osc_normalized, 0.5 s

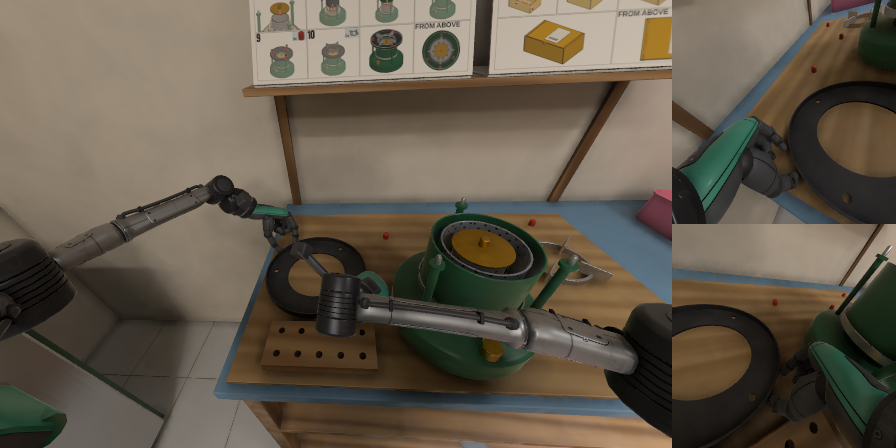R 447 96 28, 16 27 -95, 86 -52 0, 21, tips 15 22 124, 15 71 126, 6 44 74, -10 40 66, -19 34 61. L 584 323 27, -16 -27 -95, -86 51 0, 21, tips 15 -22 124, 15 -72 126, 6 -44 74, -10 -40 66, -19 -34 60. Base. Head 17 29. Camera 156 27 463, 75 26 -60, 29 -96 -5

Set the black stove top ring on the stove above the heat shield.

[0.030, 0.051, -0.004, -0.007, 0.003, 0.010, 0.57, 0.000, 0.000, 0.000, 0.000, 0.000, 0.000, 0.000, 0.000, 0.000, 0.000, 0.000, 0.000, 0.000, 0.000, 0.000, -0.032, -0.050, -0.006, 0.000, 0.000, 0.000, 0.57, 0.000, 0.000, 0.000, 0.000, 0.000, 0.000, 0.000, 0.000, 0.000, 0.000, 0.000, 0.000, 0.000, 0.000, 0.000, 0.000, 0.000, 0.000, 0.000, 0.000]
